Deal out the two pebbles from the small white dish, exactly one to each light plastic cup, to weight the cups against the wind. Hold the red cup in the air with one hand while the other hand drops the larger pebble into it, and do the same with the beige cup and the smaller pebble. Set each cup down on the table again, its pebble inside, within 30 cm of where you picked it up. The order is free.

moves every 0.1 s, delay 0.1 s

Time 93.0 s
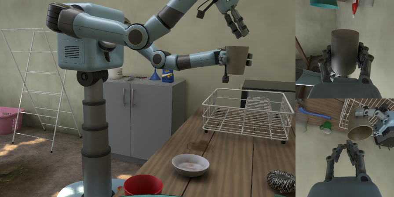C512 R585489467554584496505501600012e495491487 L584510474493500400600500493071e522517575

R502509524501501498500
R501507518
R501505512
hold
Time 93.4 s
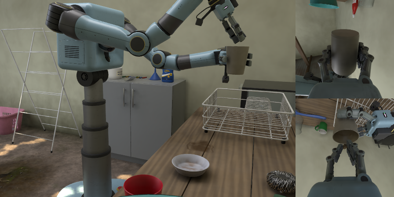C512 R586493476556583496507500600012e496497495 L584510473493500400600500493071e522517575

R499500502
R499499500
hold
R499499500500500500540
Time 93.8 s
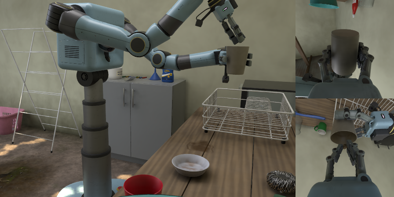C512 R587494477556583496507500600012e496497497 L584510473493500400600500493071e522517575

R499499500500500500540
R499500500500500500540
R500500500500500500540
R500499500500500500540
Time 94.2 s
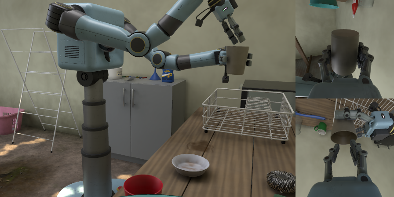C512 R586493477556583496507499600033e496497496 L584510474493500400600500493071e522517575

R499499500500500500540
R499499501500500500536
hold
hold
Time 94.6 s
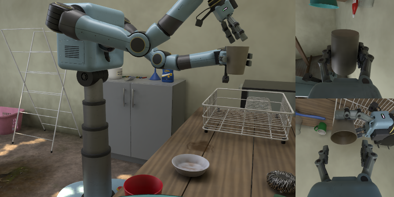C512 R586493477556583496507499600096e496497496 L584510473493500400600500493071e522517575

hold
R500504500
R501513500
R501518500
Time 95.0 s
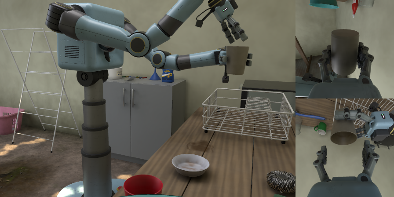C512 R587495477556583496507499600097e496498496 L584510474493500400600500493071e522517575

R501516500
R501512500
R500510500
R500508500
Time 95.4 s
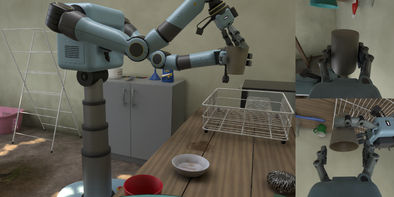C512 R587501477556583496507499600097e495502497 L584510474493500400600500493071e522517575

hold
hold
hold
R499499500500500500480
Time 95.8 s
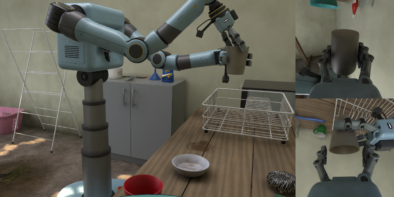C512 R588503477556583496507499600097e494503497 L584510474493500400600500493071e522517575

hold
hold
hold
hold
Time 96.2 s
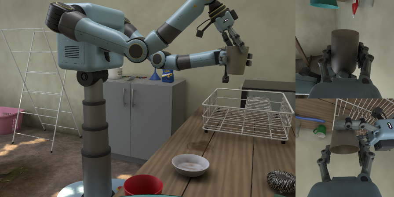C512 R587503477556583496507499600077e494503497 L584510474493500400600500493071e522517575

R500499501500500500497
hold
R500500500500500500496
R500500500500500500490
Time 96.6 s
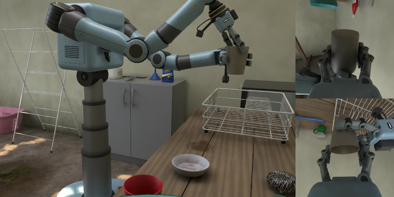C512 R587503477556583496507500600076e494503497 L584510474493500400600500493071e522517575

hold
R499499500500501500509
hold
hold
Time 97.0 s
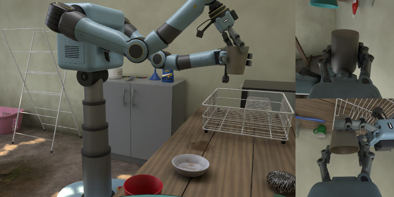C512 R588503477556583496508500600075e494503497 L584510473492500400600501492071e522517575

L500500500500500500533
hold
hold
L499499501
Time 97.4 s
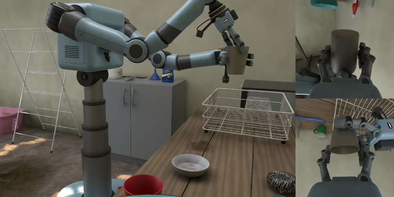C512 R588503477556583496508499600076e494503498 L584510473492500400600501492079e523517575

hold
hold
R499499493
R498499480
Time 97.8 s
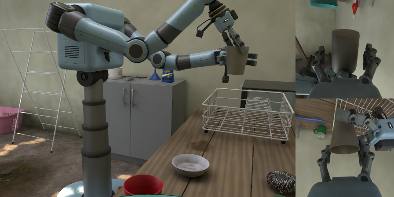C512 R587503477556583496508499600077e494503498 L584510474492500400600501492104e522517575

R495501465500499500500
R491504456
R482509457
R472517466
